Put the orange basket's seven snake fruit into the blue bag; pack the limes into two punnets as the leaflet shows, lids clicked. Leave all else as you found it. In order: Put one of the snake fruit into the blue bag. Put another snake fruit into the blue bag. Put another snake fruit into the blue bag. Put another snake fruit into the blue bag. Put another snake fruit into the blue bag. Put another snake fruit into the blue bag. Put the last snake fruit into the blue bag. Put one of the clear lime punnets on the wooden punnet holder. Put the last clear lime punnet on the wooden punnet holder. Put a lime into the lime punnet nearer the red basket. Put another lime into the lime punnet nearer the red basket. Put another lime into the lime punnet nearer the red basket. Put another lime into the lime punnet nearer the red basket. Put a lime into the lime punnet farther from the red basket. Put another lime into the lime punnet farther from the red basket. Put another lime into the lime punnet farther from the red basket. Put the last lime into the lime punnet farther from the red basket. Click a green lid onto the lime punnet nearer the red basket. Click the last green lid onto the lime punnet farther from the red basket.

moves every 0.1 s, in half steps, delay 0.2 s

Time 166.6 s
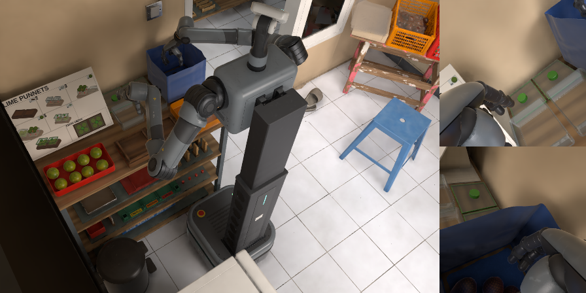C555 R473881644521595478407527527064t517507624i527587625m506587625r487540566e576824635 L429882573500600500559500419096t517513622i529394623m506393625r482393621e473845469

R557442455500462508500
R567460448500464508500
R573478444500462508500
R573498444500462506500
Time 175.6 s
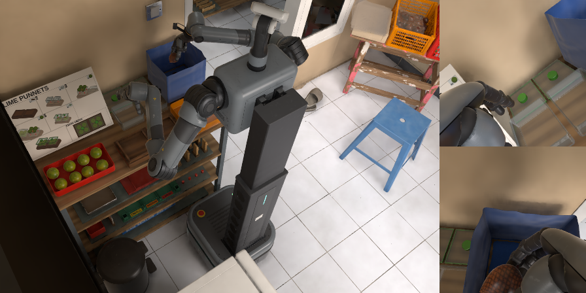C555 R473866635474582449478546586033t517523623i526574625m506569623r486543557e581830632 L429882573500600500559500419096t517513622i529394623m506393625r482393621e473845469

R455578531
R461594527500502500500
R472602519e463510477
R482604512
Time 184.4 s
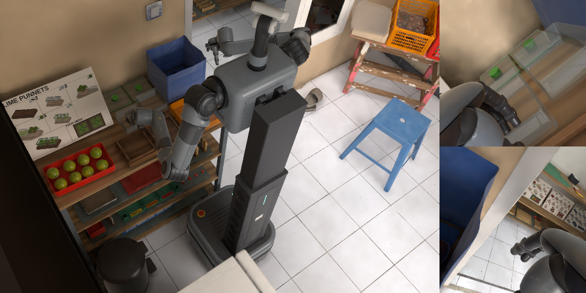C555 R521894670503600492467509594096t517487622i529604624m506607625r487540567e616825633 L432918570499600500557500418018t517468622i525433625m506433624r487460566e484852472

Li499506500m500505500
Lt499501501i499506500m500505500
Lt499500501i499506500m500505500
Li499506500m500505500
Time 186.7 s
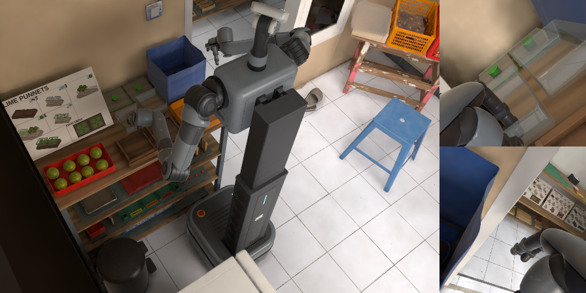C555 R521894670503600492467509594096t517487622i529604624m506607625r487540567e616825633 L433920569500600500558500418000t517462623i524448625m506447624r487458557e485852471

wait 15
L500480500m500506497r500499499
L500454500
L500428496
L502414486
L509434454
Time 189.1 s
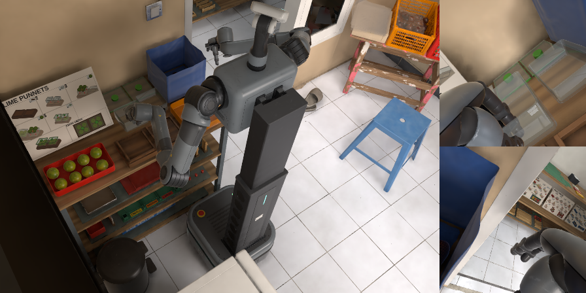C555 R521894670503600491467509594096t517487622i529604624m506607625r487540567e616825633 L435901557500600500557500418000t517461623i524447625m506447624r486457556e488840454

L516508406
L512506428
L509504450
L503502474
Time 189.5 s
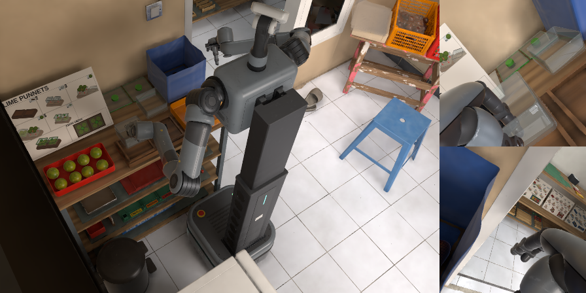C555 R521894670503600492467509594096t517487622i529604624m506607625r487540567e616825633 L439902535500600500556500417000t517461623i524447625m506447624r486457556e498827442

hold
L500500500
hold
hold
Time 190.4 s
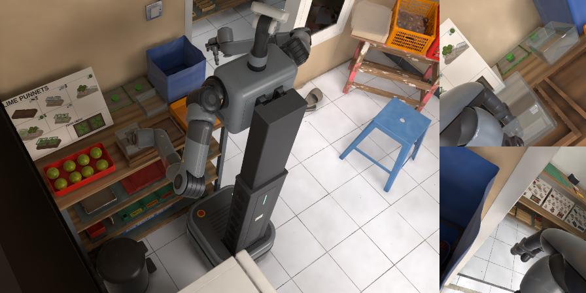C555 R521894670503600492467509594096t517487622i529604624m506607625r487540567e616825633 L440902530500600500556500417000t517461623i524447625m506447624r486457556e499824440

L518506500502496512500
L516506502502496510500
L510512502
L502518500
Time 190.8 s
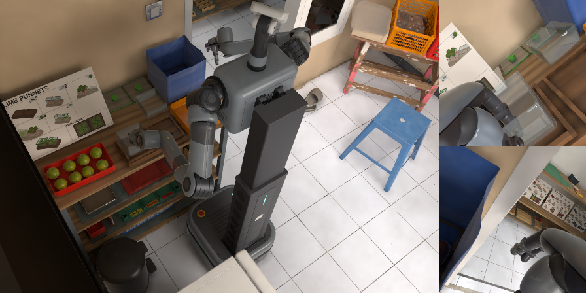C555 R521894670503600492467509594096t517487622i529604624m506607625r487540567e616825633 L443903530493600501558505419000t517461623i524447625m506447624r486457556e509828442

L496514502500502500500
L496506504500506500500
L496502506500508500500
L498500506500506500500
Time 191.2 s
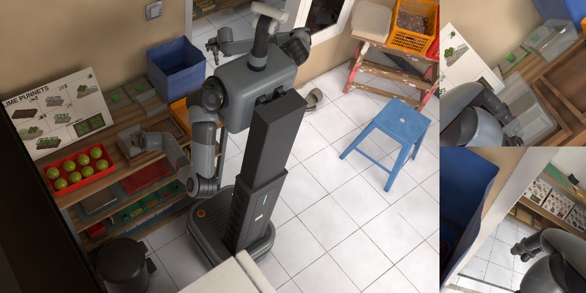C555 R521894670503600492467509594096t517487622i529604624m506607625r487540567e616825633 L443906531492600501557505418000t517461623i524447625m506447624r486457556e508829442

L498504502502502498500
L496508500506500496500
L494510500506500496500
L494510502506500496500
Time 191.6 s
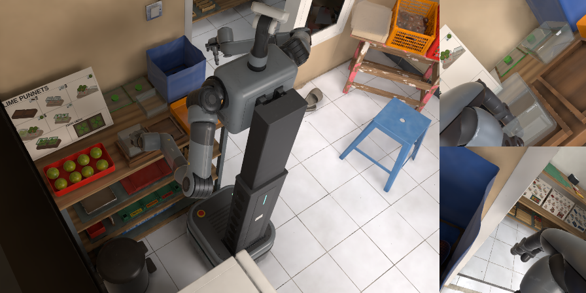C555 R521894670503600492467509594096t517487622i529604624m506607625r487540567e616825633 L442907531494600503555506416000t517461623i524447625m506447624r486457556e505828442

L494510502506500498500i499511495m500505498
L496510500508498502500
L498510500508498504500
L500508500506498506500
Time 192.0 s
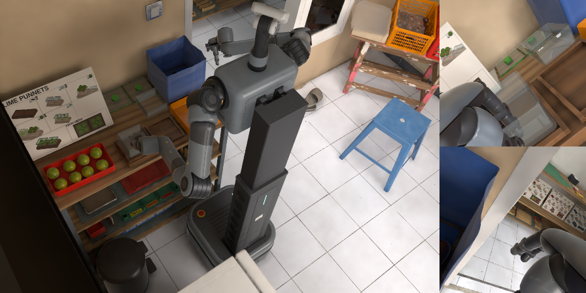C555 R521894670503600492467509594096t517487622i529604624m506607625r487540567e616825633 L442909531495600508555509417000t517462623i524448625m506448624r486457556e505828442

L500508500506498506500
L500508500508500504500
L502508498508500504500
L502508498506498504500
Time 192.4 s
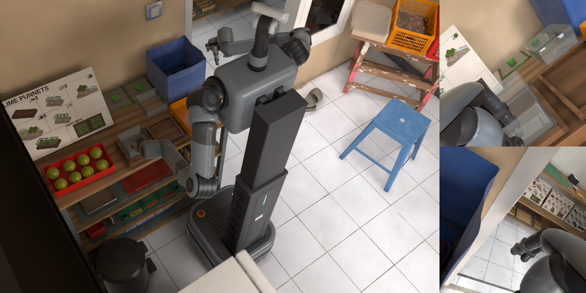C555 R521894670503600492467509594096t517487622i529604624m506607625r487540567e616825633 L442911530492599513555515418000t517462623i524448625m506447624r486457556e509829442

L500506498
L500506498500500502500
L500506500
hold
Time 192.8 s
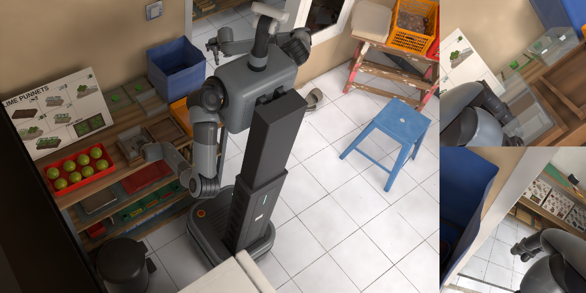C555 R521894670503600492467509594096t517487622i529604624m506607625r487540567e616825633 L443912530489598515555519419000t517461623i524447625m506447624r486457556e512830443

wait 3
Lt502491497i500506498m500503499
Lt500499500i500501500m500501500
Lt500501500i500499500m500499500
Lt500502500i500498500m500498500
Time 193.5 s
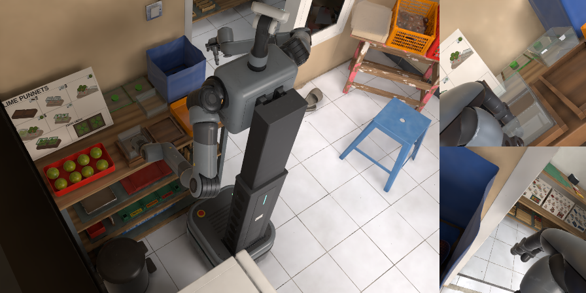C555 R521894670503600492467509594096t517487622i529604624m506607625r487540567e616825633 L443912530489598515555519419000t517462623i524447625m506447625r486457556e512830443

Lt500502500m500498500
Lt500502500i500497500m500497500
Lt500509500i501489500m500490500r500502504
Lr500503506
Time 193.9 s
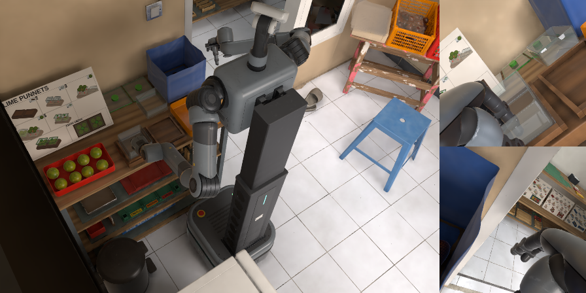C555 R521894670503600492467509594096t517487622i529604624m506607625r487540567e616825633 L443912530489598515555519419004t516465623i524445625m506444625r486457556e512830443

Lt500506500r500502507
Lt500501500r500501506
Lr500500504
Li500501500r500500503
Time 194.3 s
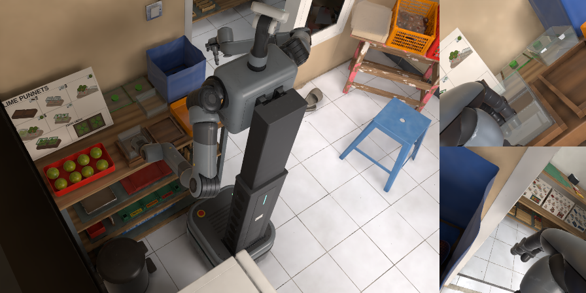C555 R521894670503600492467509594096t517487622i529604624m506607625r487540567e616825633 L443912530489598515555519419021t516472623i525434625m506435625r487460564e512830443

hold
hold
Lr500500501
hold
Lr500500501
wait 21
L500498500
L500480500
L500458500
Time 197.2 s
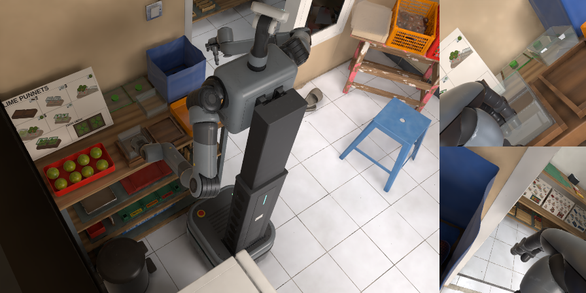C555 R521894670503600492467509594096t517487622i529604624m506607625r487540567e616825633 L443912530489598515555519419020t516471623i525435625m506435625r487460567e512830443

L500440506
L502436516498500498500t500502501i500498500m500498500
L507446552496500496500
L512464586494500496500
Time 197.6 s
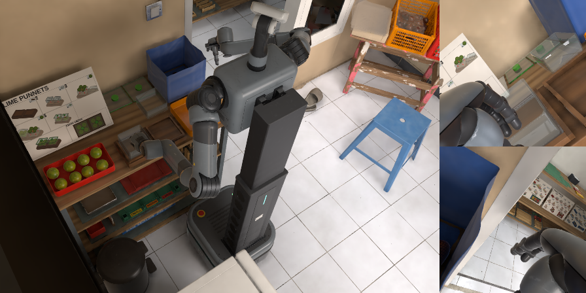C555 R521894670503600492467509594096t517487622i529604624m506607625r487540567e616825633 L443902531489598515556518419020t516471623i525435625m506435625r487460567e511825440

L515482606494500494500e467578553
L517494610492500494500e460582567
L517502610492500496500e458582579
L517508610494500496500
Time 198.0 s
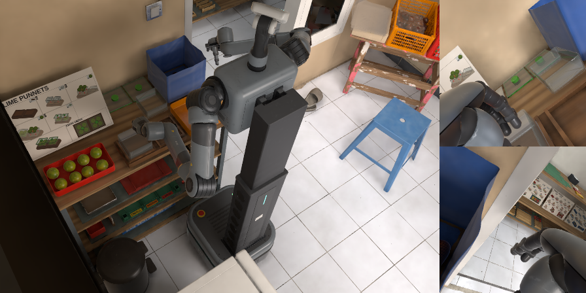C555 R521894670503600492467509594096t517487622i529604624m506607625r487540567e616825633 L446896549493599510556512418024t516473624i525433625m506433625r487460567e505840451

L517512608494500494500
L517516608494498494500
L517522606494498494500
L514524596494500496500
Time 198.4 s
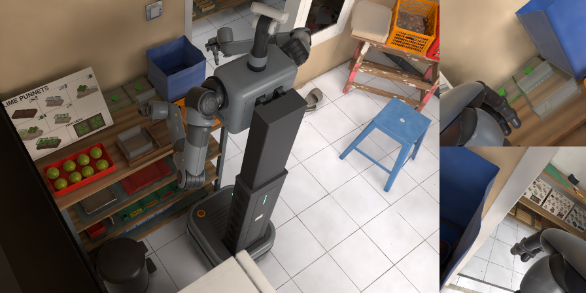C555 R521894670503600492467509594096t517487622i529604624m506607625r487540567e616825633 L449898573497600505557506418024t516473624i525433625m506433625r487460567e497855472

L510524570496500498500
L507524542498500498500
L504514518
L502504504
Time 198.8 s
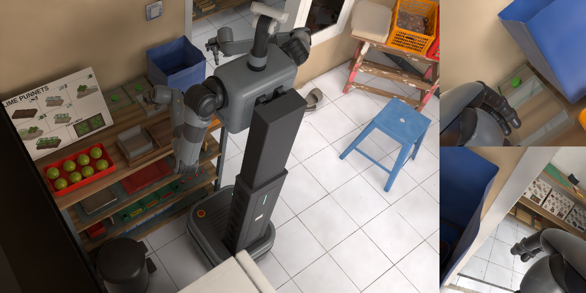C555 R521894670503600492467509594096t517487622i529604624m506607625r487540567e616825633 L452904592500600500558500419024t516473624i525433625m506433625r487460567e493861488

hold
hold
hold
hold
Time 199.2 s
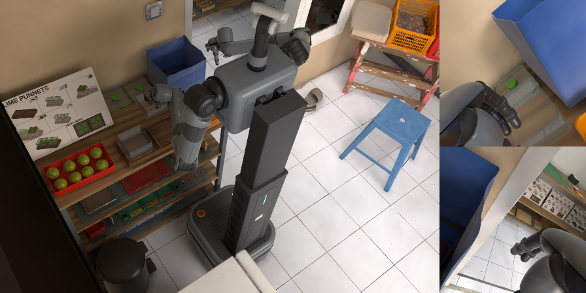C555 R521894670503600492467509594096t517487622i529604624m506607625r487540567e616825633 L452905593500600500558500419024t516473624i525433625m506433625r487460567e493861488

hold
L506514508500502500500
L510530516
L508546516
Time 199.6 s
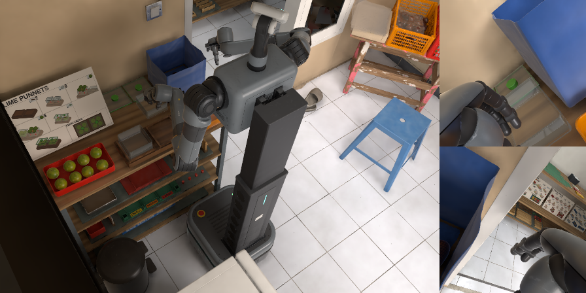C555 R521894670503600492467509594096t517487622i529604624m506607625r487540567e616825633 L452906593500600500558500418024t516473624i525433625m506433625r487460567e494862489

L506558508
L502552502
L500536500
L500518500
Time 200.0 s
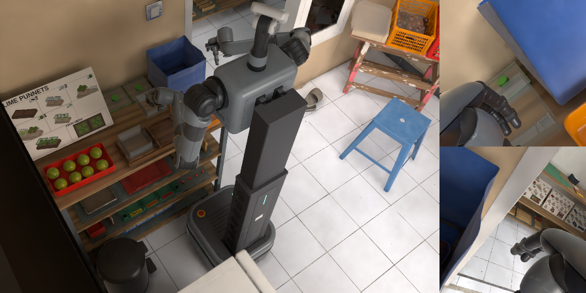C555 R521894670503600492467509594096t517487622i529604624m506607625r487540567e616825633 L454916596500600500557500418024t516473624i525433625m506433625r487460567e495862491

hold
hold
Lt500495500i500505500m500503500
Lt500493500i499507500m500505500
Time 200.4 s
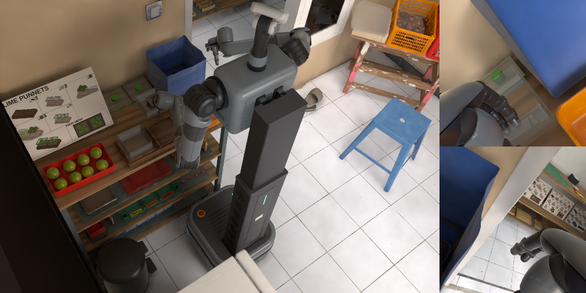C555 R521894670503600492467509594096t517487622i529604624m506607625r487540567e616825633 L454920596500600500557500418024t516473624i525433625m506433625r487460567e495862492

Lt500493500i499507500m500505500
Lt500493500i499507500m500505500
Lt500494500i499507500m500505500
Lt500494499i499507499m500505500
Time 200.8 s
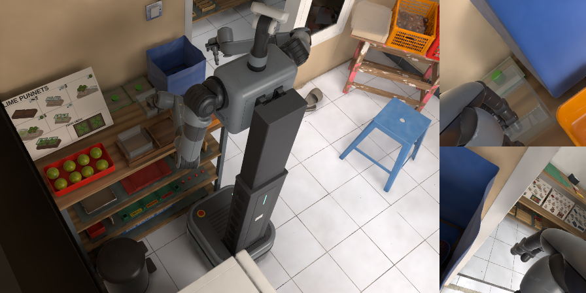C555 R521894670503600492467509594096t517487622i529604624m506607625r487540567e616825633 L454920596500600500557500418009t516466624i525441625m506438625r487460567e495862492

Lt500494499i500506499m500506500
Lt500498499i500503499m500506499
Lm500506500
Lt502491497i500505498m500503498r500500499
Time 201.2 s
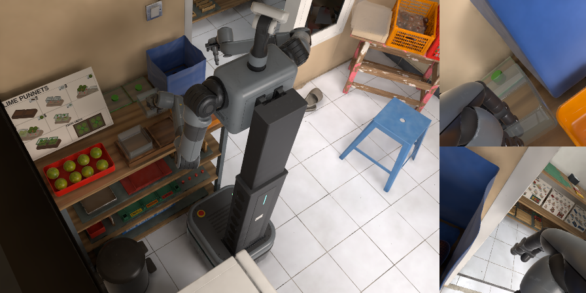C555 R521894670503600492467509594096t517487622i529604624m506607625r487540567e616825633 L454920596500600500557500418000t516462624i524446625m506444625r487460567e495862492

Lt503483494i499508497m500504497r500500497
Lt503477491i499511495m500506495
Lt503479492i499511496r500500497
Lr500500497
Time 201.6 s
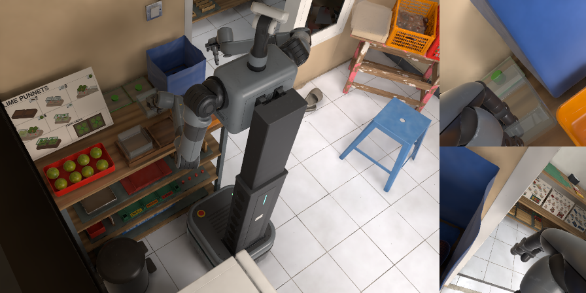C555 R521894670503600492467509594096t517487622i529604624m506607625r487540567e616825633 L454920596500600500557500418000t516461623i524447625m506446624r487460565e495862492

Lr500500497
Lt503481492i499512495r500500497
hold
Lr500500497
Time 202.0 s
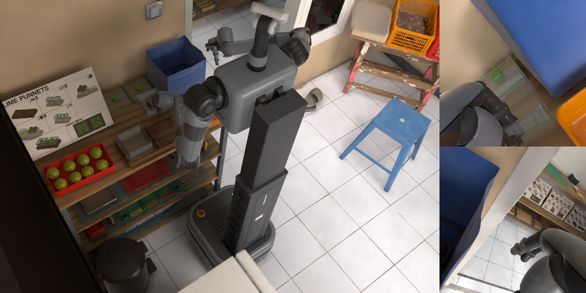C555 R521894670503600492467509594096t517487622i529604624m506607625r487540567e616825633 L454920596500600500557500418000t516460623i524447625m506445624r487460561e495862492

hold
hold
L500482500r500499498
L500458498
L500434498
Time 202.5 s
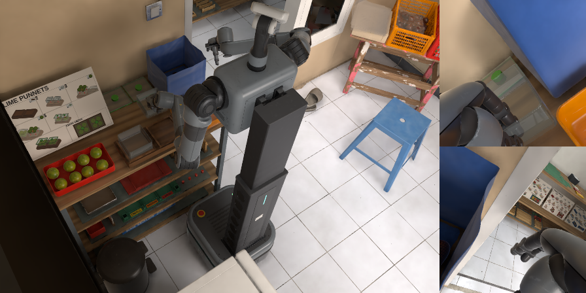C555 R521894670503600492467509594096t517487622i529604624m506607625r487540567e616825633 L454919596500600500557500418000t516460623i524447625m506445624r487460558e495862491

L504418492t503481493r500498499
L515430466500502500500
L526452435
L532478415
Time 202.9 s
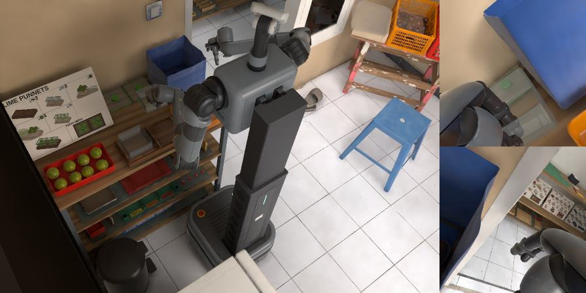C555 R521894670503600492467509594096t517487622i529604624m506607625r487540567e616825633 L455904594500600501557501418000t516460623i524447625m506445624r486458556e495861487

L536498407e536464409
L538506405e540454405
L538508405498502498500e546446411
L536508409e550442417
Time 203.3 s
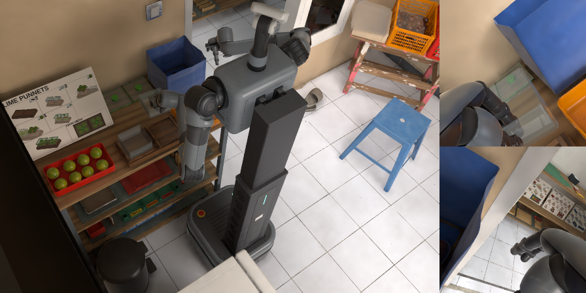C555 R521894670503600492467509594096t517487622i529604624m506607625r487540567e616825633 L462901576500600500557501418000t516460623i524447625m506445624r486457556e503854468

L532506419500502500500e546440429
L526504437e535448447
L517502456
L507502478
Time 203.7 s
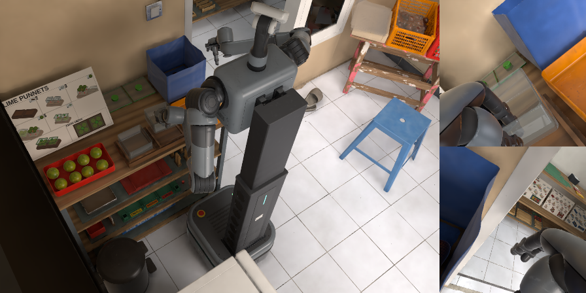C555 R521894670503600491467509594096t517487622i529604624m506607625r487540567e616825633 L470902557500600500555500417000t516460623i524447625m506445624r486457556e513841452

hold
hold
hold
hold
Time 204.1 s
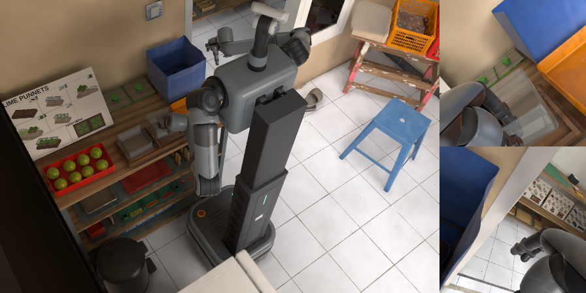C555 R521894670503600492467509594096t517487622i529604624m506607625r487540567e616825633 L471902553500600500555500417000t516460623i524447625m506445624r486457556e515839450

hold
hold
L506502498500494502500
L512506496500488502500
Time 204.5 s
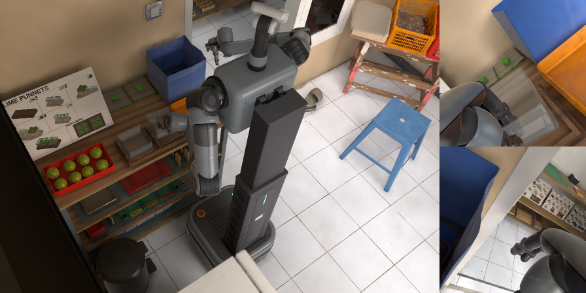C555 R521894670503600492467509594096t517487622i529604624m506607625r487540567e616825633 L471902553500600500555500417000t516460623i524447625m506445624r486457556e515839450

L516506496500486502500
L514506496502486502500
L508512498
L502518500
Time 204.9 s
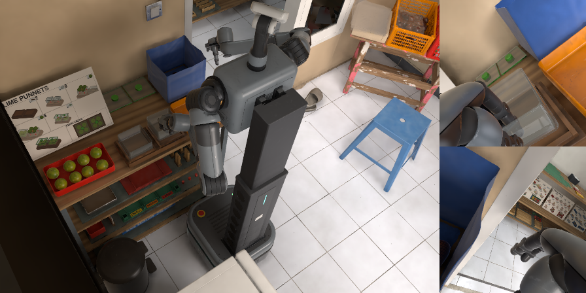C555 R521894670503600492467509594096t517487622i529604624m506607625r487540567e616825633 L474903552499600500562501422000t516460623i524447625m506445624r486457556e524839452

L496512504500502500500
L494504504500506500500
L496500504500506500500
L498500506500506500500
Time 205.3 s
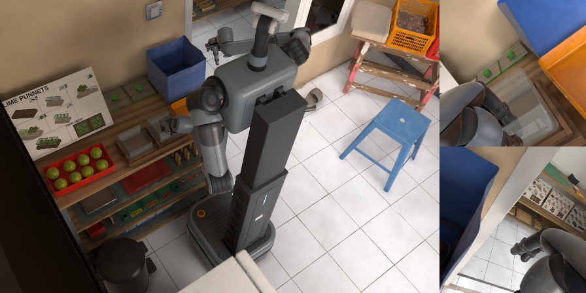C555 R521894670503600492467509594096t517487622i529604624m506607625r487540567e616825633 L474906552499600501563501422000t516460623i524447625m506445624r486457556e524840453

L498504504502504498500
L496508500504500496500
L494510498506500494500
L494510500506500496500
